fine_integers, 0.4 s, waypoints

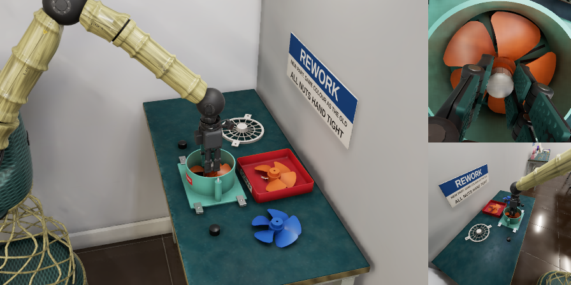R 744 -369 77, 0 1 -100, -7 -100 -1, 26. Camera 319 -1510 1025, 29 76 -58, 93 -36 0
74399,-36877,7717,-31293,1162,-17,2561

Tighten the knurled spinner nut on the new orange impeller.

74446,-36816,7682,-31146,3143,-30,2032
